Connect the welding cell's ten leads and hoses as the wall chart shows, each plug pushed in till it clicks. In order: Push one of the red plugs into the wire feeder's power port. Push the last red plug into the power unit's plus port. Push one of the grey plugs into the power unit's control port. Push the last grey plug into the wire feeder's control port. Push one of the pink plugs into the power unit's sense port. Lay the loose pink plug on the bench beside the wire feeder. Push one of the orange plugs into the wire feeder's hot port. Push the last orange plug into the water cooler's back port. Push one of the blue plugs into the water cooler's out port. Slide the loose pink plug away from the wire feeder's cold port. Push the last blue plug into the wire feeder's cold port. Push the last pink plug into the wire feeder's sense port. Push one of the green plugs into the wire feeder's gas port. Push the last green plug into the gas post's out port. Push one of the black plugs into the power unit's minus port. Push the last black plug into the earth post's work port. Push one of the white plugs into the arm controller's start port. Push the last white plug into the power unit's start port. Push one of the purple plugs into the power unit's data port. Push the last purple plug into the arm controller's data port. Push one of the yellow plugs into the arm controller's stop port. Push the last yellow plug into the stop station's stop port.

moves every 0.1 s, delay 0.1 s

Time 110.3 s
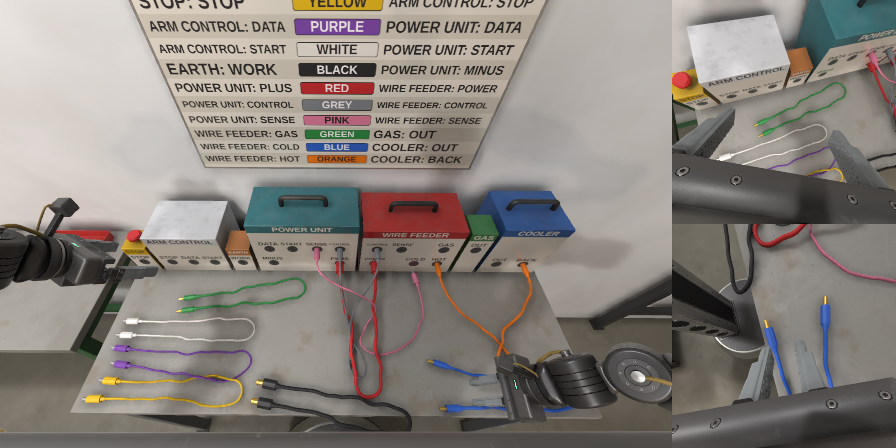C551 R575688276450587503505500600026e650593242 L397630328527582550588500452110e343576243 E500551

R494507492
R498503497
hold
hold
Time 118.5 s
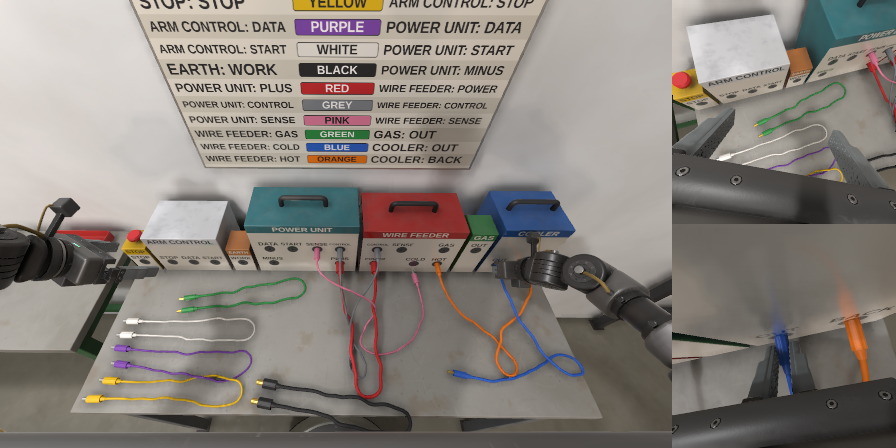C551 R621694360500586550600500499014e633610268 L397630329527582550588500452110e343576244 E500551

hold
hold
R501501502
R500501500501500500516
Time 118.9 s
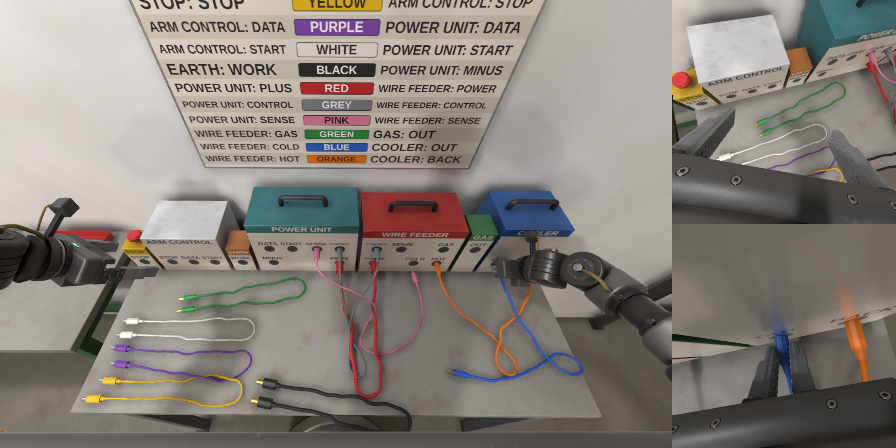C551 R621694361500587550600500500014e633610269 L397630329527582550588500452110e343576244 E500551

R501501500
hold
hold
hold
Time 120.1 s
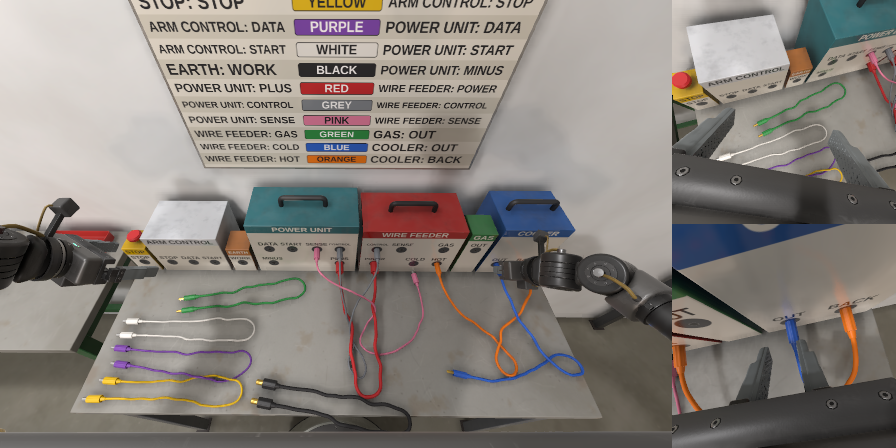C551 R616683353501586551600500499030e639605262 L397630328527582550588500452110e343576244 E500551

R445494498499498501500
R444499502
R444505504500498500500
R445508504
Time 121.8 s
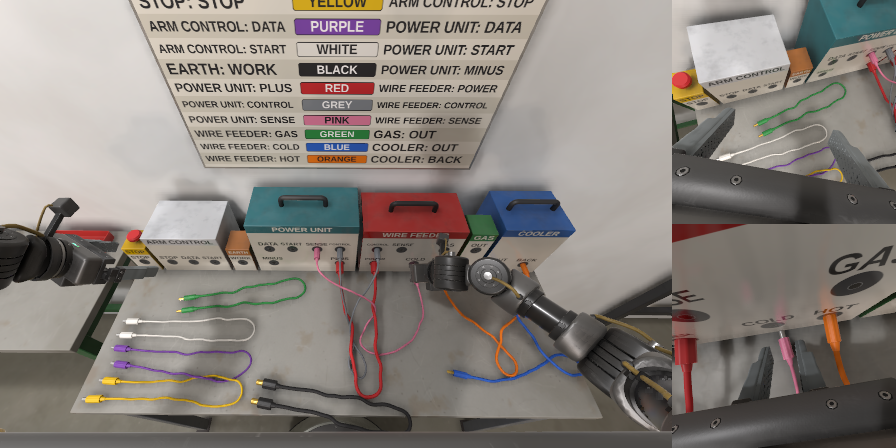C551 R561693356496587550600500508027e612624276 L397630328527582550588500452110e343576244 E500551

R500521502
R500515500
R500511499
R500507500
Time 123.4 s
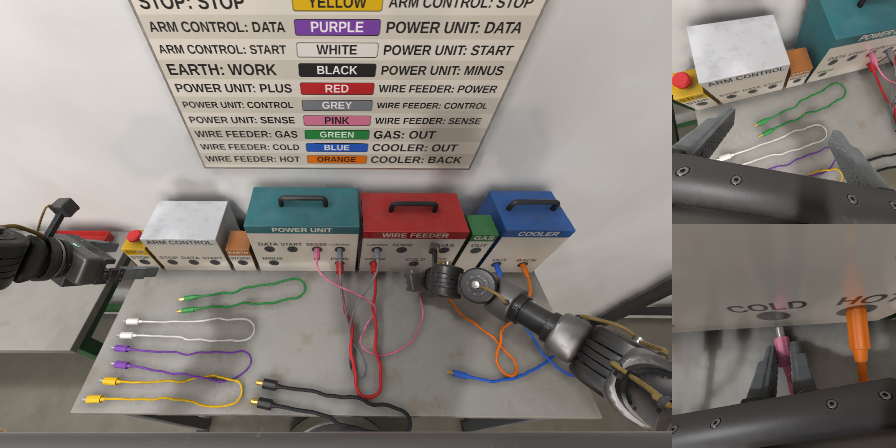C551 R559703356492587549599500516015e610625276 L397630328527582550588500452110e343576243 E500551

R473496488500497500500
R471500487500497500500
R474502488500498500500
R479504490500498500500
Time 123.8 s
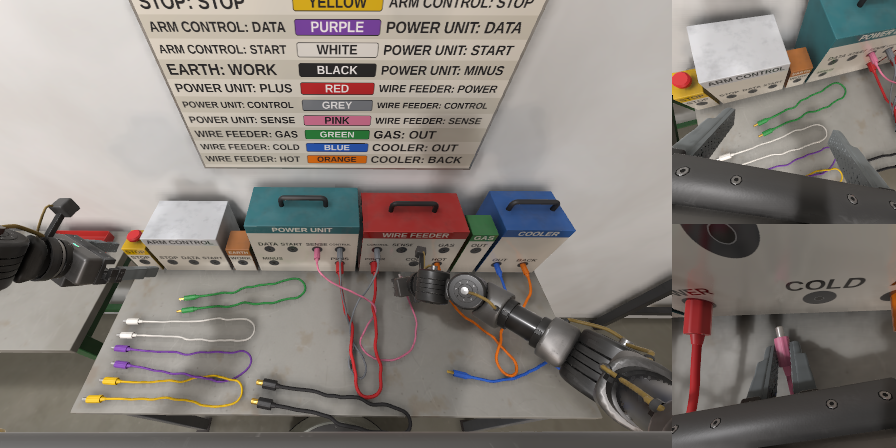C551 R548701352490587549598500520015e607627276 L397630328527582550588500452110e343576243 E500551

R486507493
R491508497500500500515
R496506498
hold
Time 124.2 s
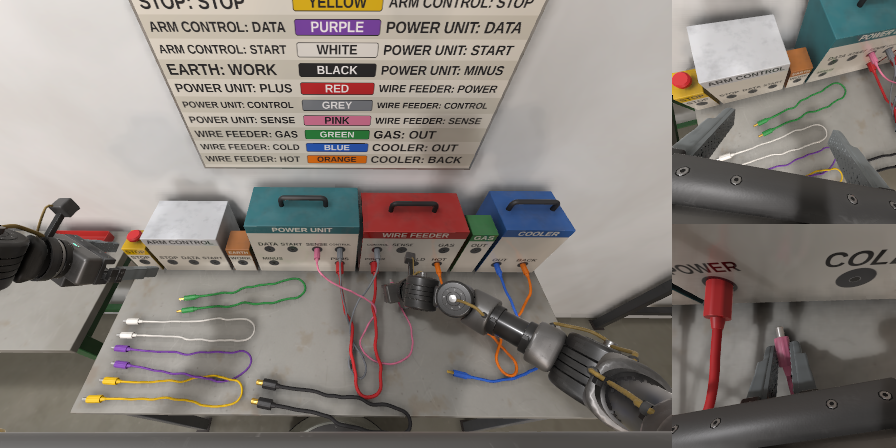C551 R542704349490587549598500521021e603629275 L397630328527582550588500452110e343576243 E500551

hold
R500498500
R500492499
R501485498e507496501
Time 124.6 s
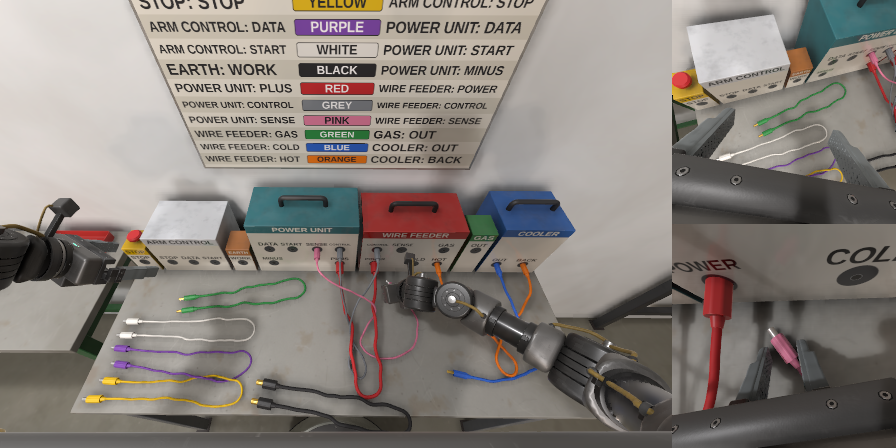C551 R542704349490587549598500521030e603630275 L397630328527582550588500452110e343576243 E500551

R501479497
R501476497
R501476497
R501479497
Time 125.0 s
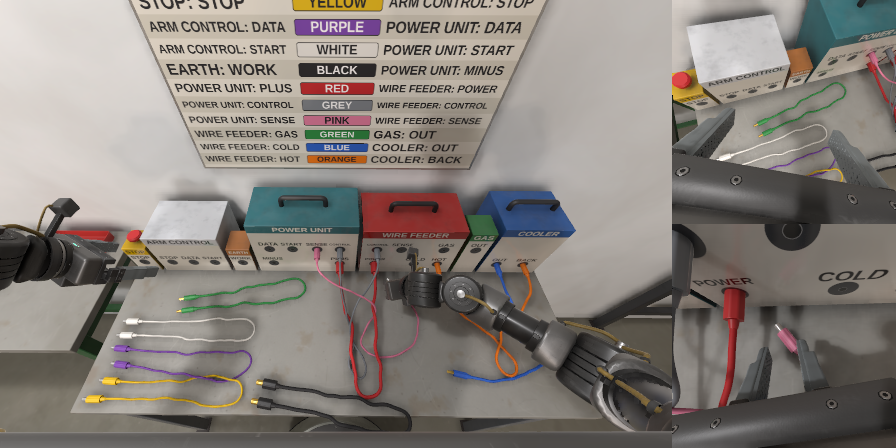C551 R543694348490587549598500520030e606628275 L397630328527582550588500452110e343576243 E500551

R500487498
hold
hold
hold
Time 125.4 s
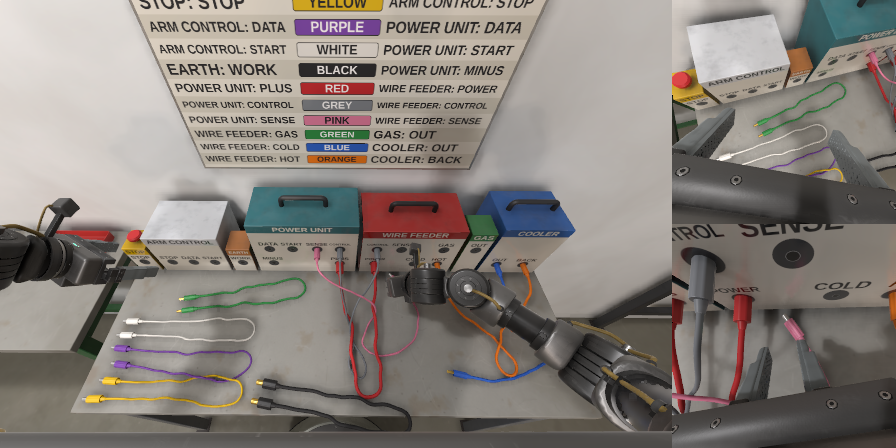C551 R543690347490587549598500520030e606628274 L397630328527582550588500452110e343576243 E500551

hold
hold
hold
R504488488500495500496
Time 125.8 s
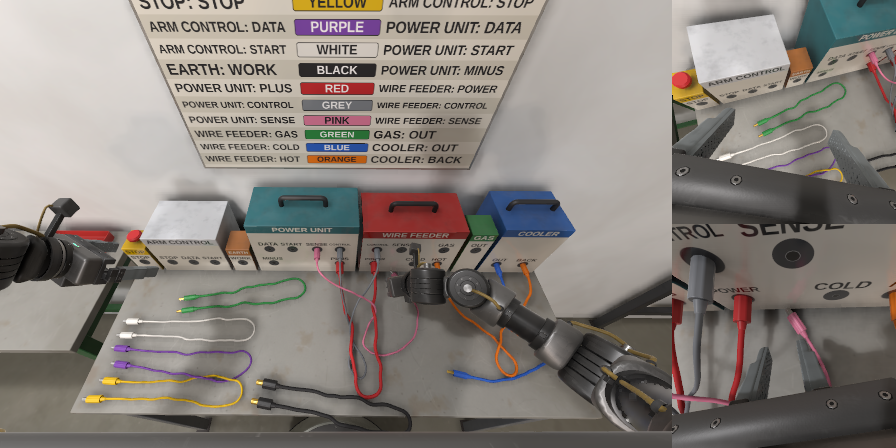C551 R543690347490587549598500520030e606628274 L397630328527582550588500452110e343576243 E500551

R509477476500490500500e523492489
R516476467500485500500e534486485
R520483464500482500500
R522491463500480500500
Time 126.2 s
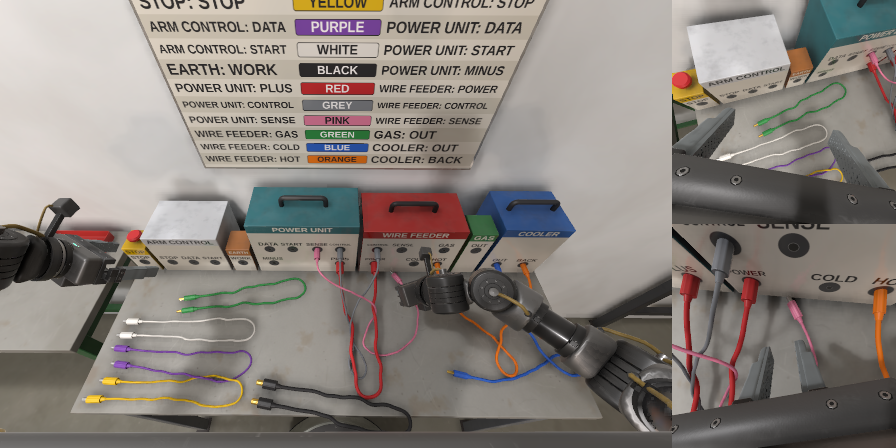C551 R547683337483587547594500535026e614625271 L397630328528582550588500452110e343576243 E500551

R522496465500479500500
R522499466499479501500
R522500467499480501500
R523502467500480500500
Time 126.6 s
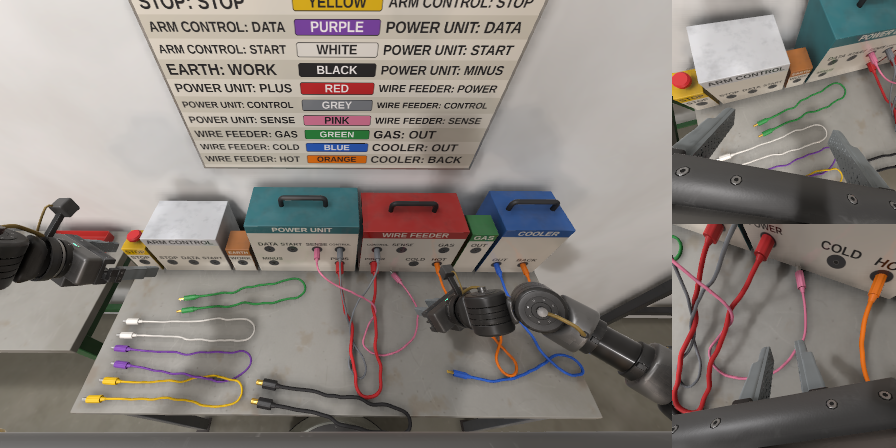C551 R556681323470587539579500561026e630616261 L397630328528582550588500452110e343576243 E500551

R523503467500479500500
R523505468500479500500
R523506468500480501500
R524508467500480501500
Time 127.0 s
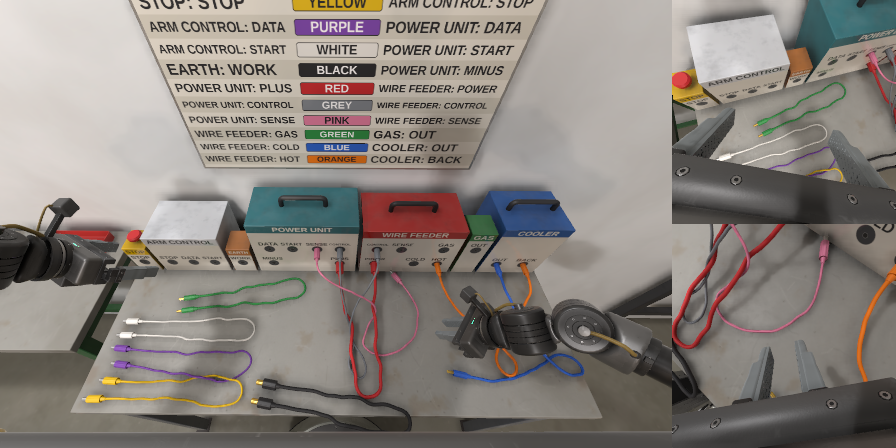C551 R566682309460587529558500581026e641606253 L397630328527582550588500452110e343576243 E500551

R525510467500480500500
R525512468500481500500
R523513470500483500500
R519514476500486500500
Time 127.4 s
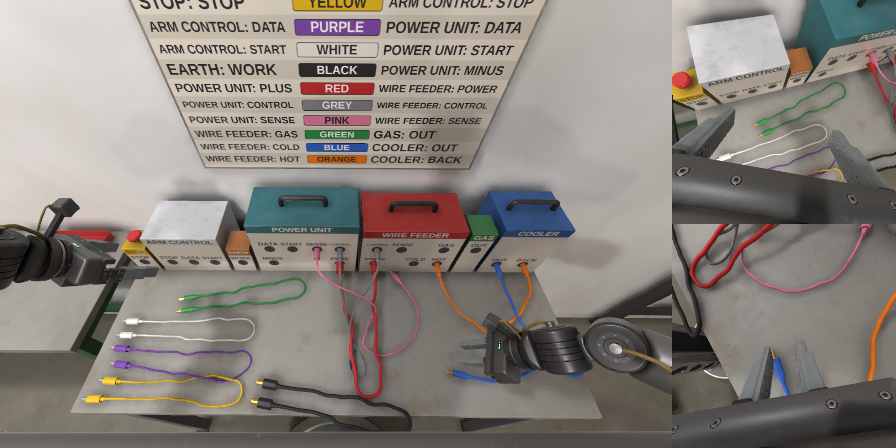C551 R577687295452586516531500595026e649596246 L397630328527582550588500452110e343576243 E500551

R513513483499489500500
R506508492
R502503497500498500500
hold
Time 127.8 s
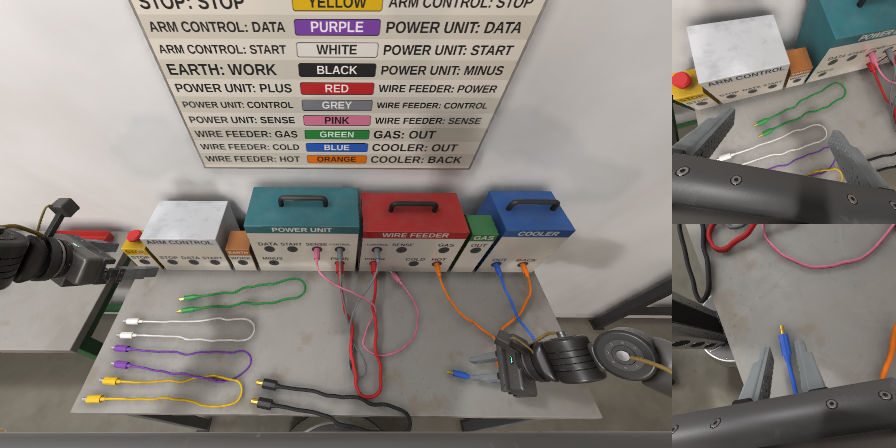C551 R580691290451586511521500598026e649595245 L397630328527582550588500452110e343576243 E500551

hold
R495514500499501498500
R491527500499501497500
R491529500
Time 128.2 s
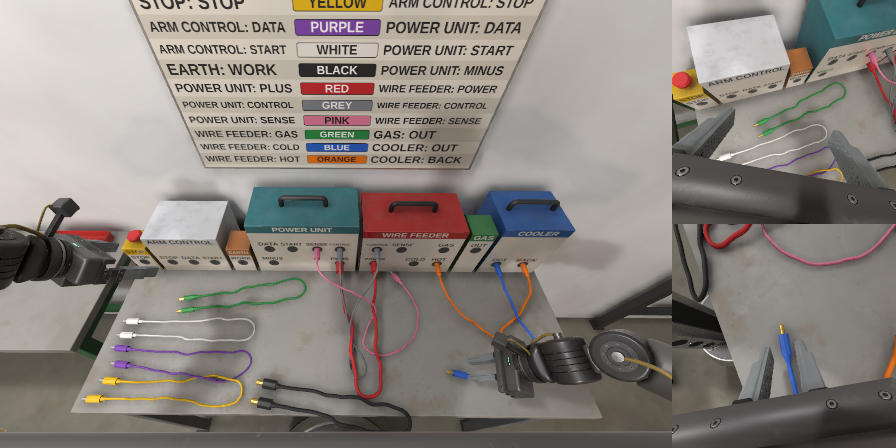C551 R579696290452587510522501598026e646600245 L397630328527582550588500452110e343576244 E500551

R497521501
R500515500
R501511499
R501507499
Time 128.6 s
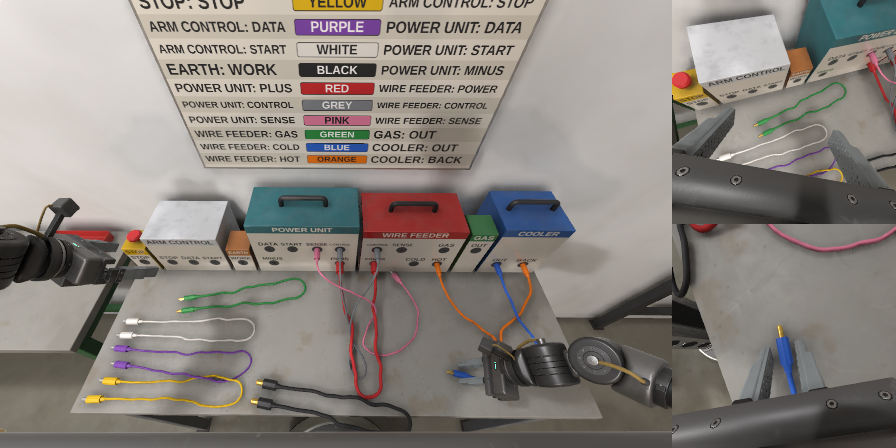C551 R578704290453588510522500598026e643605245 L397630328527582550588500452110e343576243 E500551

R500504500
hold
hold
R500500500500500500474
hold
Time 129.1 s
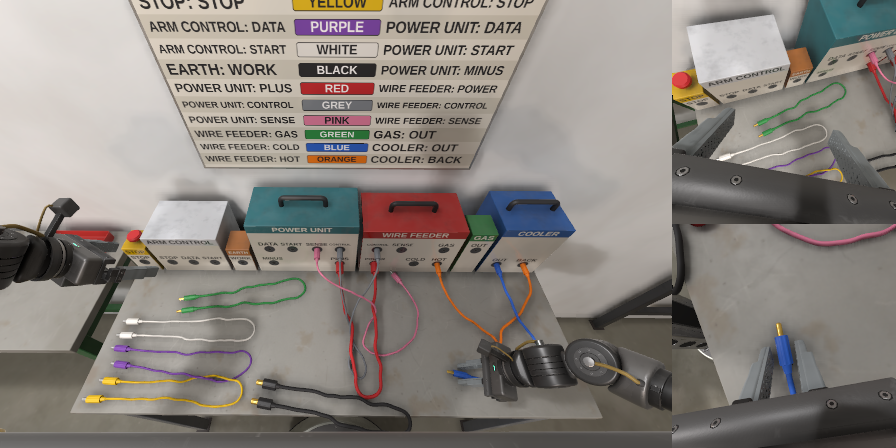C551 R578705290453588510522500598026e643605245 L397630328527582550588500452110e343576243 E500551

hold
hold
R500499500
R499494501
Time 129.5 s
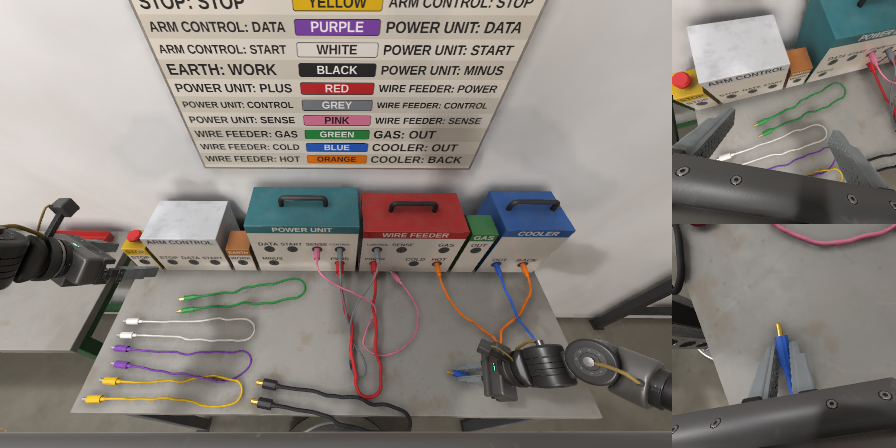C551 R578705290453588510522500598014e643605246 L397630328527582550588500452110e343576243 E500551

R499487502500501500500
R497481507500504500500
R495478513500508500500
R492478520500513500500
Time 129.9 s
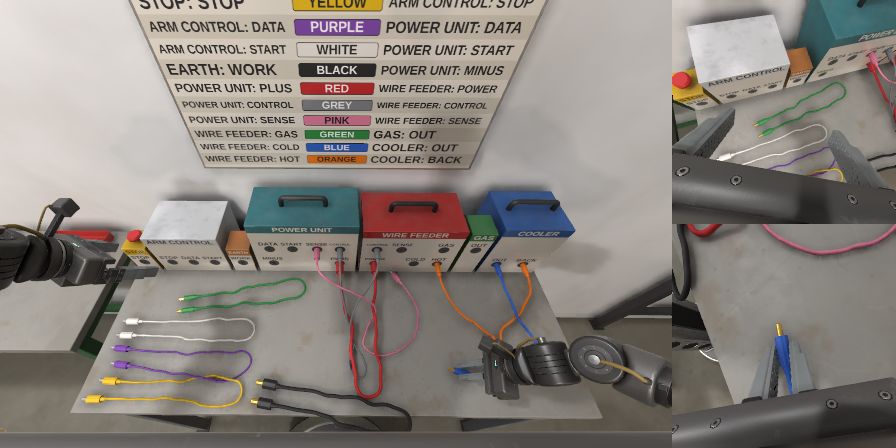C551 R577700291453588511524500597014e644603246 L397630328527582550588500452110e343576243 E500551

R490480525500517501500
R488483528501519501500
R488487528501519500500
R489490528501519500500
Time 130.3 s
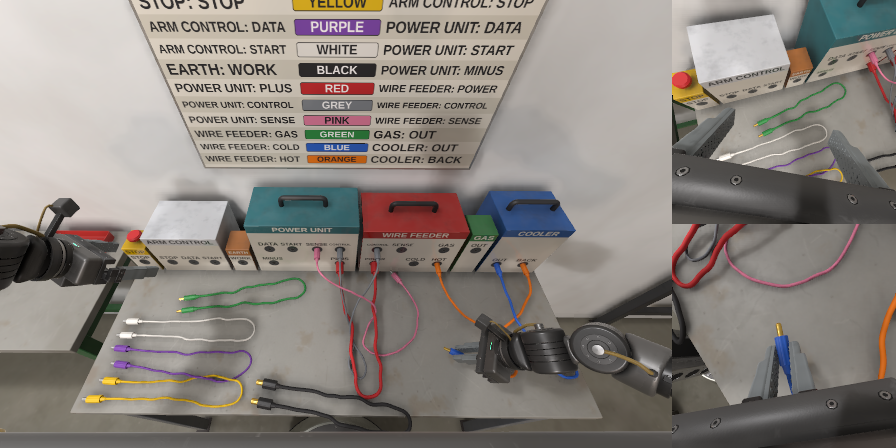C551 R573691302457587523548500588014e643604247 L397630328527582550588500452110e343576243 E500551

R490492529500519500500e491511510
R489493528500519501500e489512511
R489494528500519501500e487514511
R490496528501519500500e485517510
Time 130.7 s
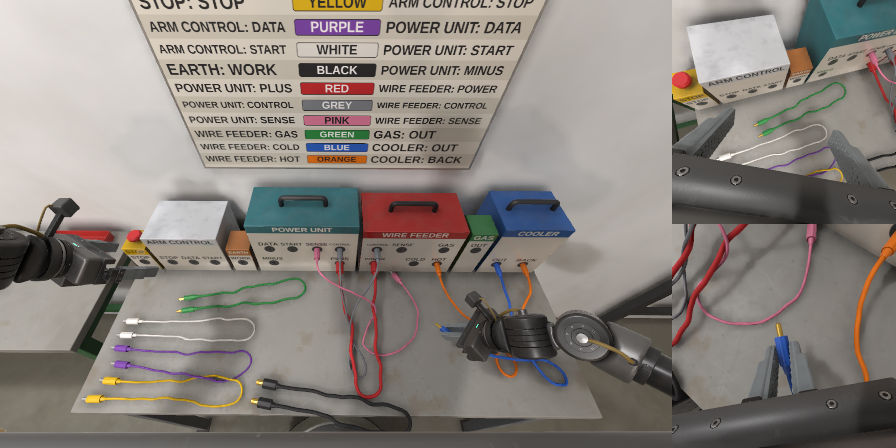C551 R569688313464587533567500574014e640608250 L397630328527582550588500452110e343576243 E500551

R491497527501519500500
R491499527500519500500
R491499528500519500500
R491501529501519500500
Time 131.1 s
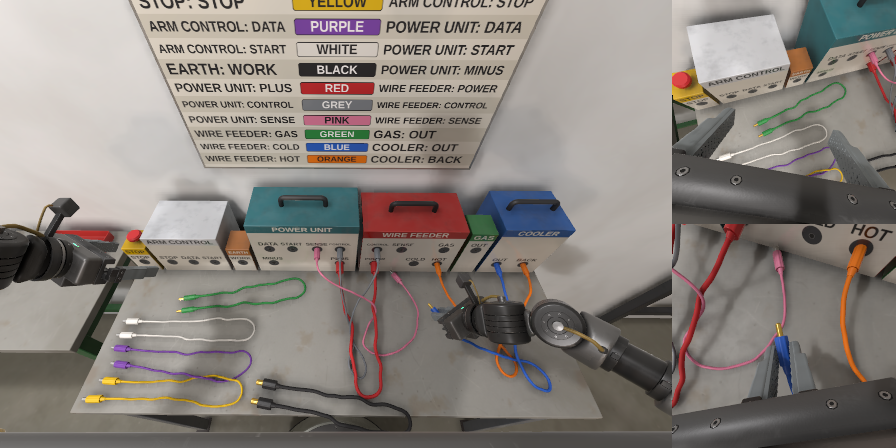C551 R564687326475587543587501550014e631617257 L397630328527582550588500452110e343576244 E500551

R492502529501519500500
R492503529500520500500
R493504530500519500500
R493507530501519500500
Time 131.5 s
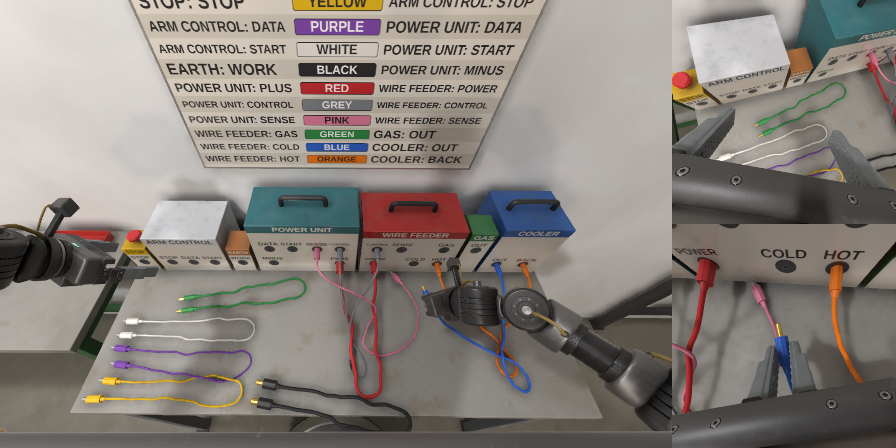C551 R561688336486587548596501527014e623623261 L397630328527582550588500452110e343576243 E500551

R494509530501518499500
R495510526500514499500
R497509522500509500500
R498508515e491500512
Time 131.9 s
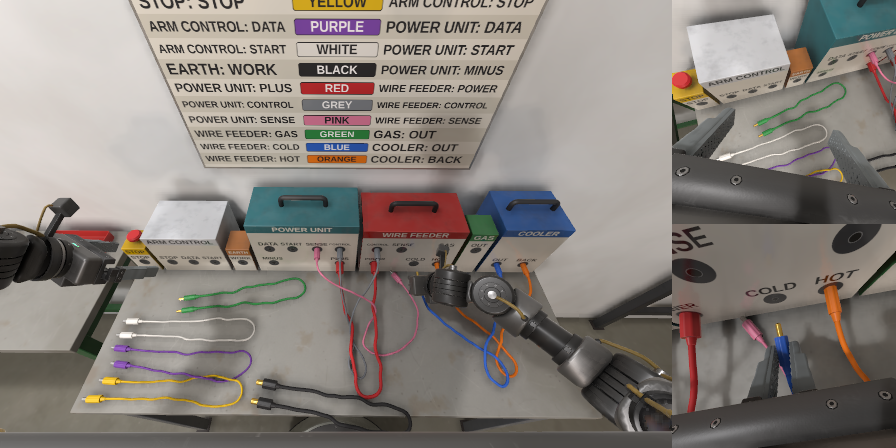C551 R559692349499587550600500502014e610629268 L397630328527582550588500452110e343576243 E500551

R499507511
R501504506
R500501502
hold
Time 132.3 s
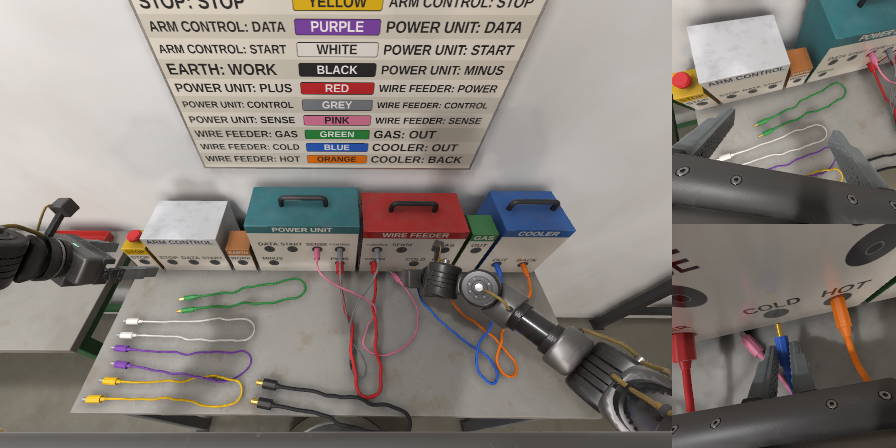C551 R558695353500586550600500500014e608629271 L397630328527582550588500452110e343576243 E500551

hold
hold
R500500503500501499500
R501500506
R500500508
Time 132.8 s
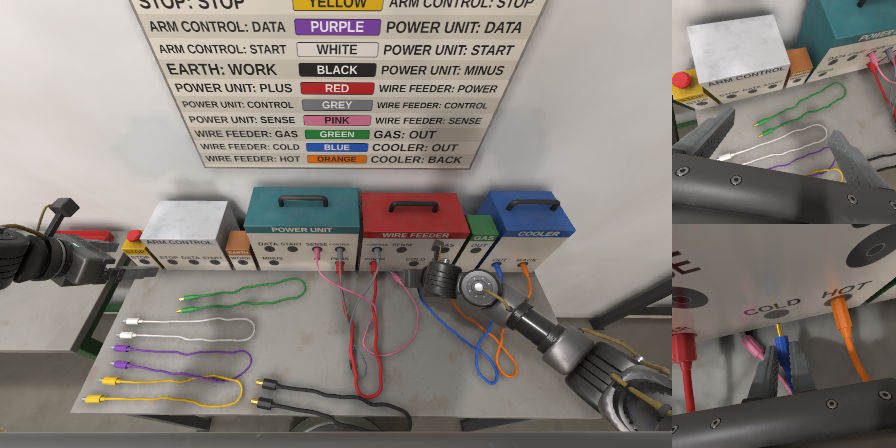C551 R558694354500586550600500499014e608629271 L397630328527582550588500452110e343576243 E500551

R500500508
R500500508
R500499507
R500499505
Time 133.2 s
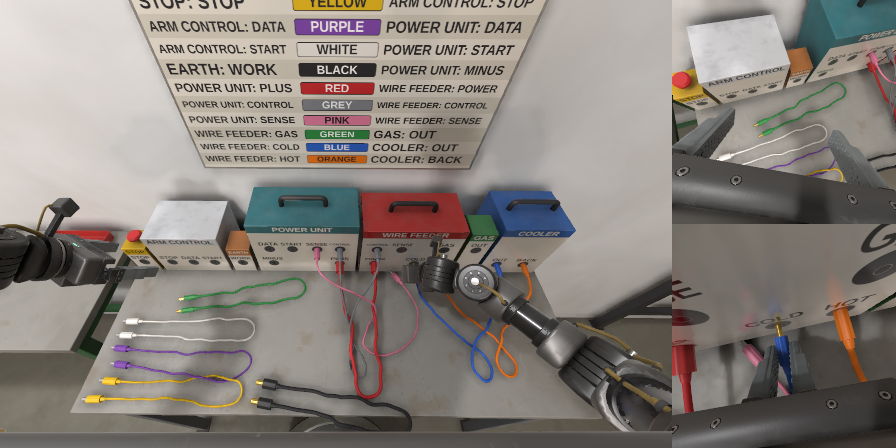C551 R559695357501586550600499499014e607629273 L397630328527582550588500452110e343576243 E500551

hold
hold
R500499510
R500499515
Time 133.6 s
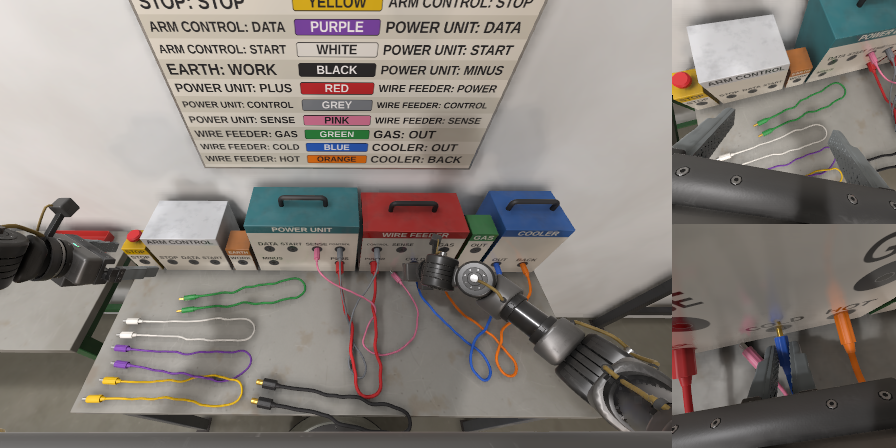C551 R558695358501587550600499499014e605628275 L397630328527582550588500452110e343576244 E500551

R500500515
R500500514
hold
hold
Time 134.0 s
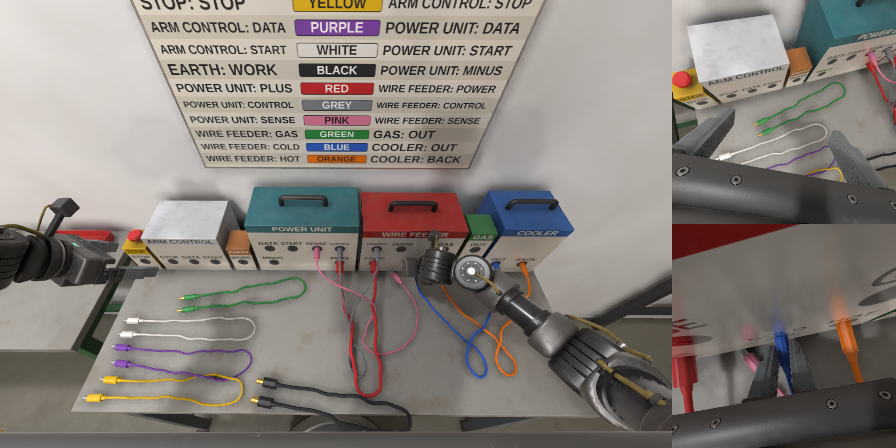C551 R558695361501587549600499499014e604629278 L397630329527582550588500452110e343576245 E500551

L500501503
hold
R500500509
R500500503
R500500497
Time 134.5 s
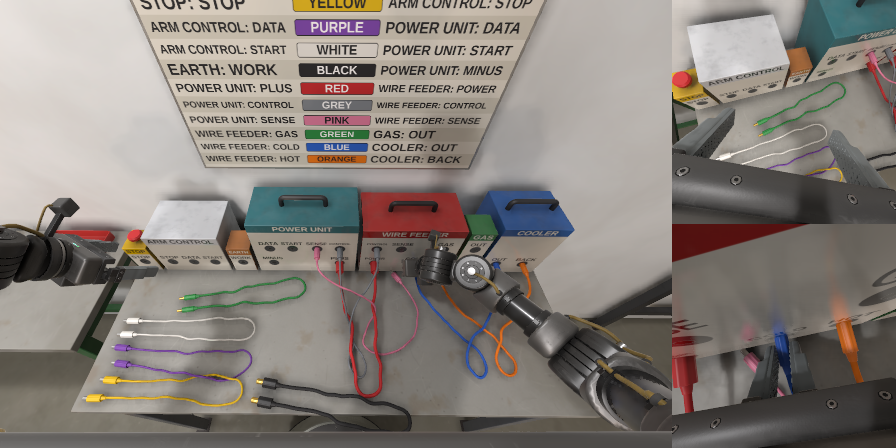C551 R558695361501587549600499499014e604629277 L397630329527582550588500452110e343576244 E500551

R500500496
hold
R499500496
hold
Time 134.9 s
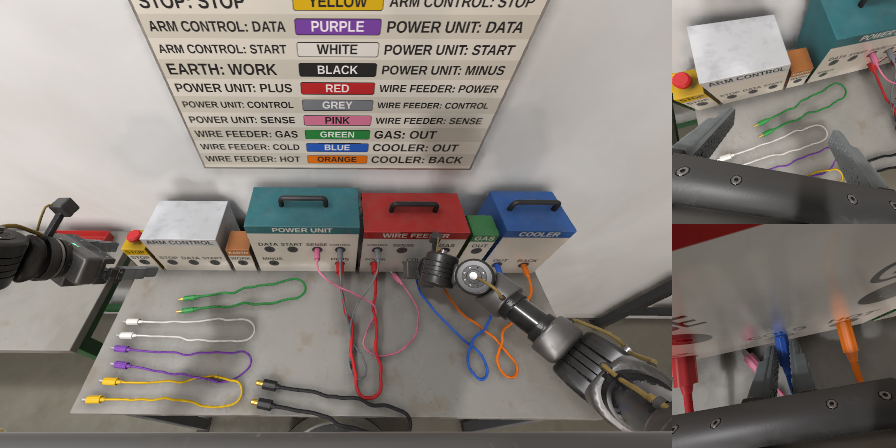C551 R559694360501586550600499499014e605629275 L397630328527582550588500452110e343576243 E500551

R500500497
R500500501
R500500505
R500500506
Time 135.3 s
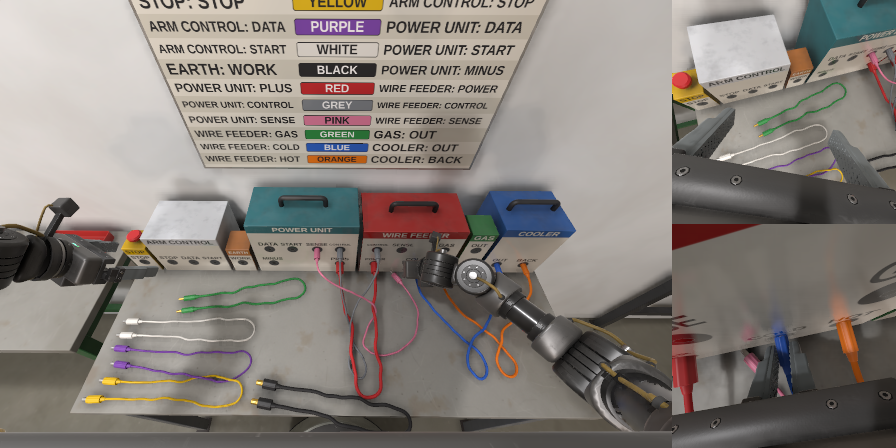C551 R559695360501587550600499499014e605629275 L397630328527582550588500452110e343576243 E500551

R500500506
hold
hold
R500500503
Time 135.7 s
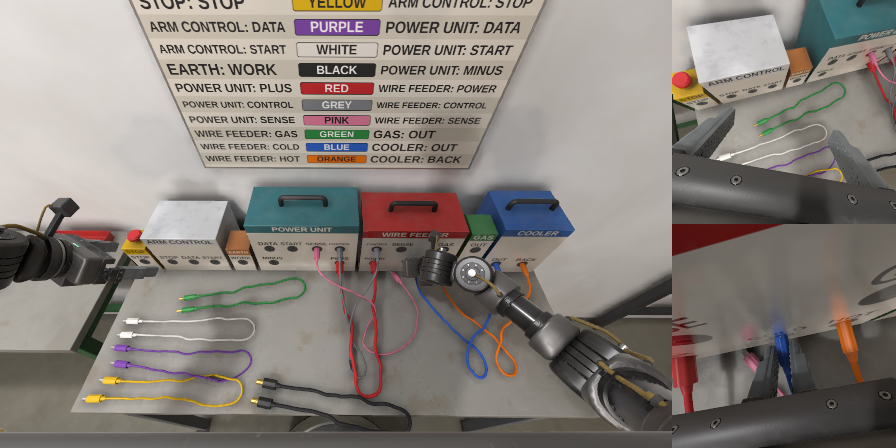C551 R558695361501587550600499499014e604629276 L397630329527582550588500452110e343576244 E500551

R500500500502500501516
hold
R500500500501500500500
hold
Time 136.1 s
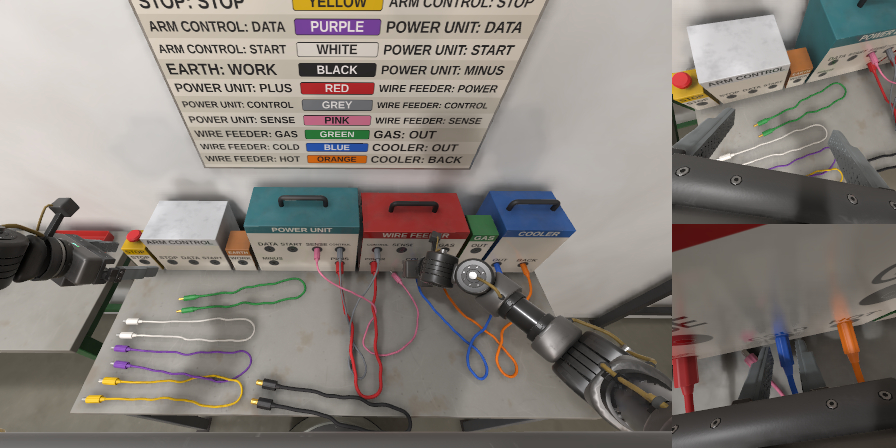C551 R558695360500586551600500499030e605629275 L397630328527582550588500452110e343576243 E500551

R500498498
R500489493e506498497
R500479487
R499473484500496499500
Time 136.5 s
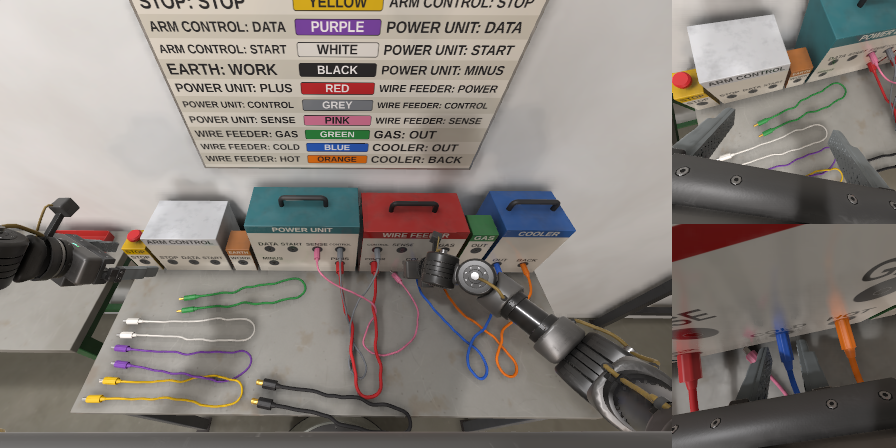C551 R558690358501586551600500499030e607628273 L397630328527582550588500452110e343576243 E500551

R498473484500491497500
R493476487500487496500
R488483491500483495497
R484495499500482494500
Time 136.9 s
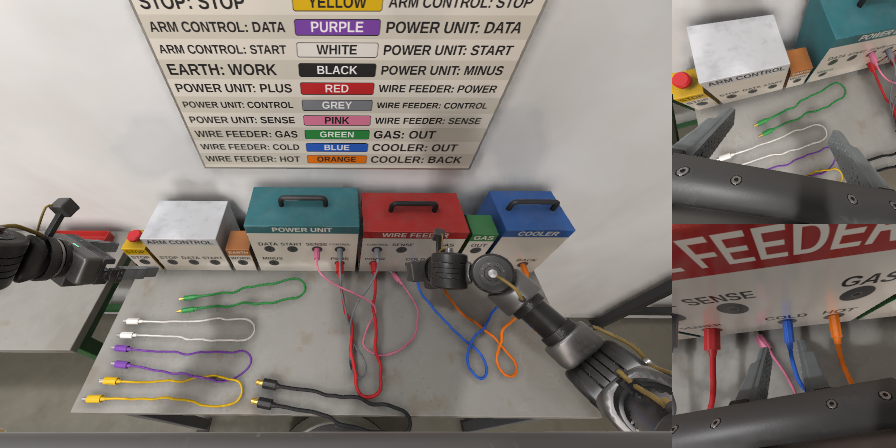C551 R556681353497586551599496513030e609628272 L396630329527582550588500452110e343576244 E500551

R483506506501481494500
R483514509501481495500
R487518508502482495500
R490519507502483496500
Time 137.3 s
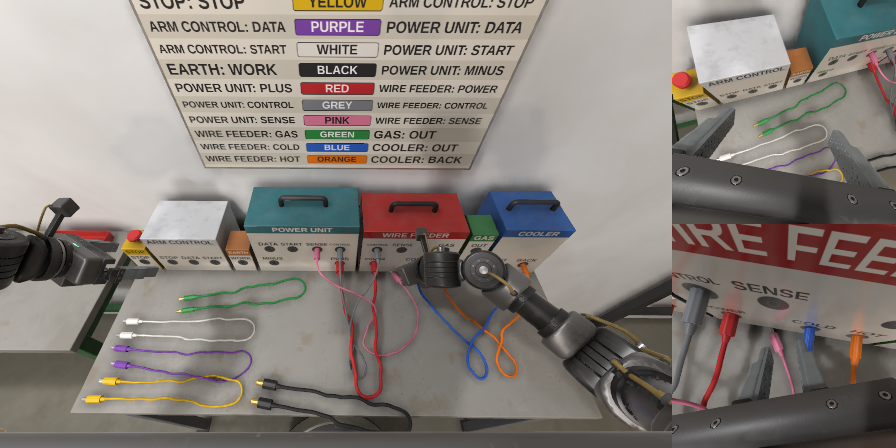C551 R549685355490586551590486541027e608626277 L397630328527582550588500452110e343576243 E500551

R494518504502485496500
R498511503502491498500
hold
hold
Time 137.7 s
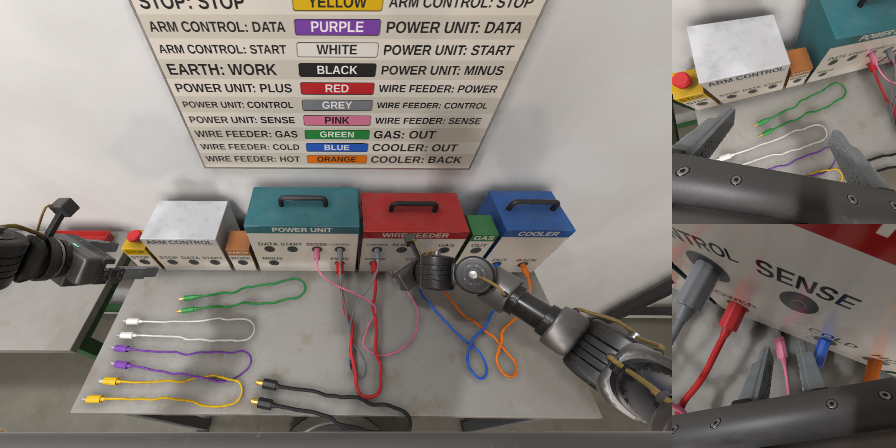C551 R547690356486585551583482553027e609625278 L397630328527582550588500452110e343576243 E500551

hold
R497514503499499500500
R495527505499498500500
R495529504e489503505
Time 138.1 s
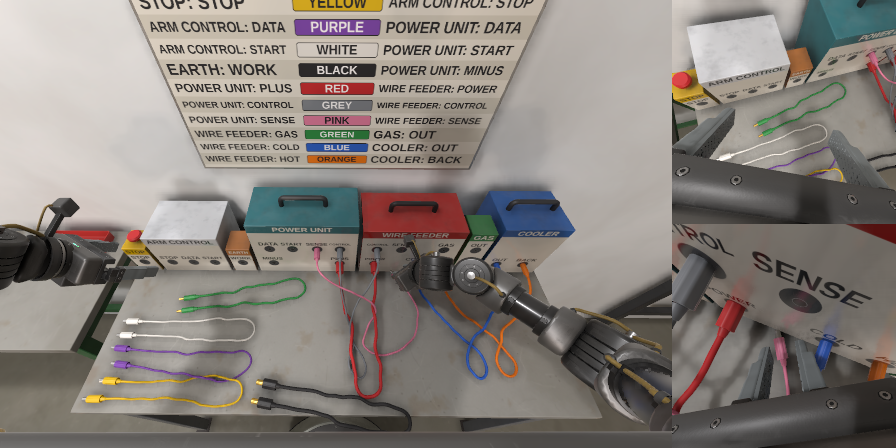C551 R547694357485585550582483554027e608625279 L396630329527582550588500452110e343576244 E500551

R498521502
R500514501
R500511499
R500507499
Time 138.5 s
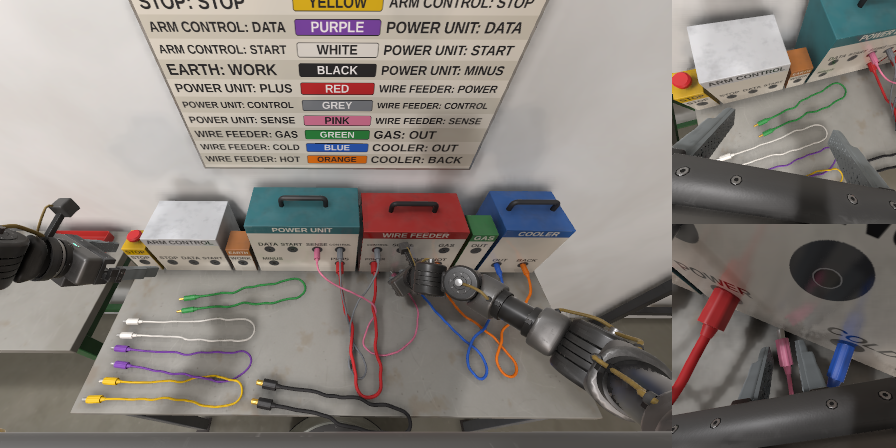C551 R546702358485585550582483555027e604626280 L397630328527582550588500452110e343576243 E500551

R500504499
R500502500
hold
hold
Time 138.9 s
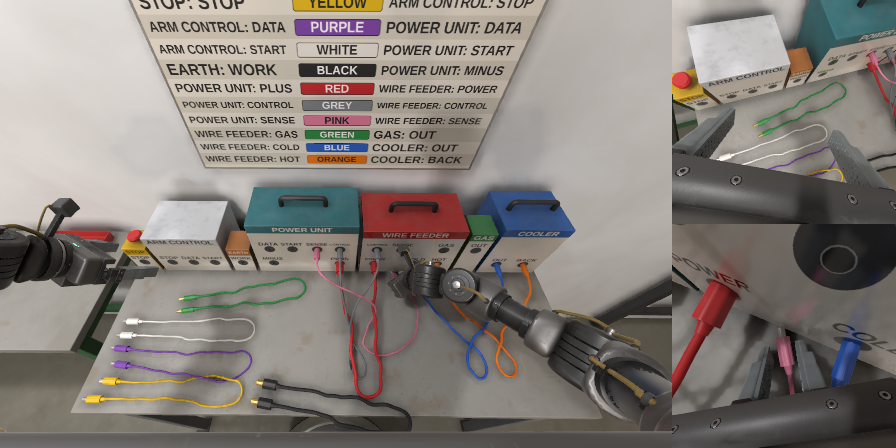C551 R546704358485585550582483555027e603627280 L397630328527582550588500452110e343576243 E500551

R500499500500500500473
hold
hold
hold
hold
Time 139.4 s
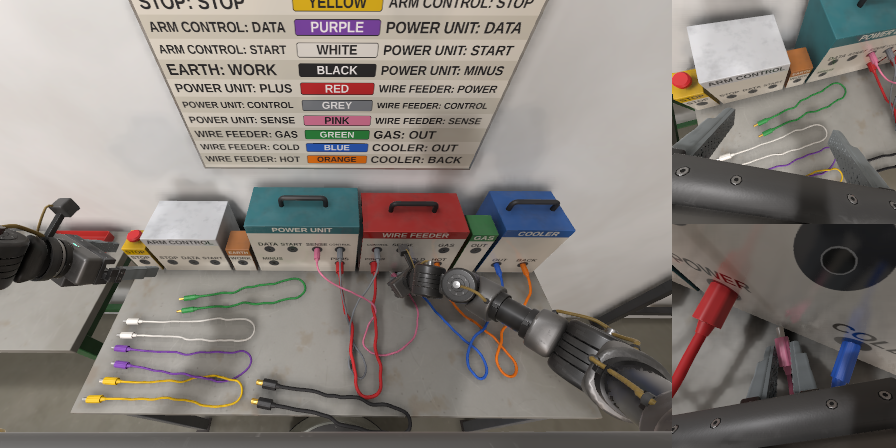C551 R546704358485585550582483555015e603627280 L397630328527582550588500452110e343576243 E500551

R500496496
R501490492
R501485488499503501500
R500481485499507502500
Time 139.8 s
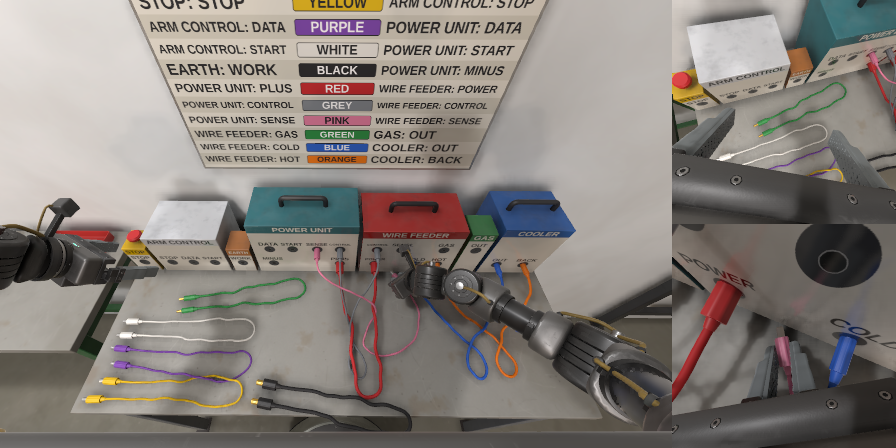C551 R546701356485585550582483554015e605627279 L397630328527582550588500452110e343576243 E500551

R500477484498512503500
R500474485498515504500
R500474486498517504500
R500474488498518505500
